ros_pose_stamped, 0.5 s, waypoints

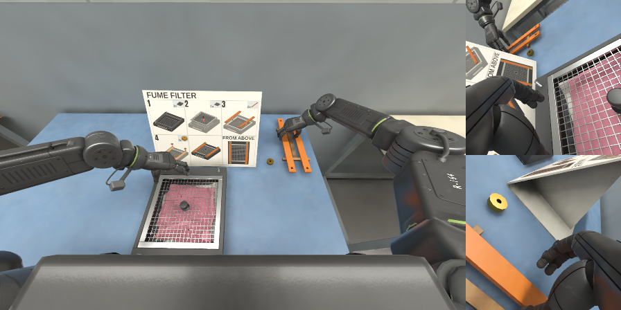R 594 -247 48, 10 0 -99, 1 100 0, 46, tips 13 10 105, 19 69 105, 5 68 105, -8 34 56, -18 32 50. L 359 201 123, -1 0 -100, -35 94 0, 81, tips 13 10 103, 20 -89 104, 5 -90 105, -8 -33 55, -18 -33 50. Base. Head 0 55. Camera 126 0 582, 57 0 -82, 0 -100 0
right_pose: {position: {x: 0.5938, y: -0.2474, z: 0.0484}, orientation: {x: 0.004, y: 0.999, z: 0.000, w: 0.050}}
right_gripper: {position: 0.0461}
right_thumb: {thumb_x: 0.0126, thumb_y: 0.0099, thumb_z: 0.1047}
right_index: {index_x: 0.0195, index_y: 0.0686, index_z: 0.1054}
right_middle: {middle_x: 0.0054, middle_y: 0.0685, middle_z: 0.1051}
right_ring: {ring_x: -0.0082, ring_y: 0.0339, ring_z: 0.0556}
right_little: {little_x: -0.0176, little_y: 0.0325, little_z: 0.0499}
left_pose: {position: {x: 0.3593, y: 0.2011, z: 0.1229}, orientation: {x: 0.176, y: -0.984, z: -0.002, w: 0.002}}
left_gripper: {position: 0.0806}
left_thumb: {thumb_x: 0.0125, thumb_y: 0.0104, thumb_z: 0.1033}
left_index: {index_x: 0.0196, index_y: -0.0889, index_z: 0.1044}
left_middle: {middle_x: 0.0053, middle_y: -0.0897, middle_z: 0.1053}
left_ring: {ring_x: -0.0079, ring_y: -0.0334, ring_z: 0.0553}
left_little: {little_x: -0.0182, little_y: -0.0327, little_z: 0.0503}
base: {forward: 0.0000, left: 0.0000, turn_left: 0.000}
head: {pan: 0.001, tilt: 0.960}

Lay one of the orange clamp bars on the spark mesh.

right_pose: {position: {x: 0.5944, y: -0.2470, z: 0.0212}, orientation: {x: 0.000, y: 0.999, z: 0.000, w: 0.051}}
right_gripper: {position: 0.0462}
right_thumb: {thumb_x: 0.0127, thumb_y: 0.0096, thumb_z: 0.1046}
right_middle: {middle_x: 0.0053, middle_y: 0.0678, middle_z: 0.1053}
right_ring: {ring_x: -0.0082, ring_y: 0.0340, ring_z: 0.0547}
right_little: {little_x: -0.0179, little_y: 0.0329, little_z: 0.0494}
left_pose: {position: {x: 0.3595, y: 0.2009, z: 0.1229}, orientation: {x: 0.183, y: -0.983, z: -0.001, w: 0.002}}
left_thumb: {thumb_x: 0.0125, thumb_y: 0.0109, thumb_z: 0.1039}
left_index: {index_x: 0.0195, index_y: -0.0890, index_z: 0.1045}
left_middle: {middle_x: 0.0048, middle_y: -0.0894, middle_z: 0.1057}
left_ring: {ring_x: -0.0079, ring_y: -0.0334, ring_z: 0.0552}
left_little: {little_x: -0.0183, little_y: -0.0330, little_z: 0.0502}
base: {forward: -0.0001, left: 0.0001, turn_left: 0.000}
head: {pan: -0.005, tilt: 0.959}
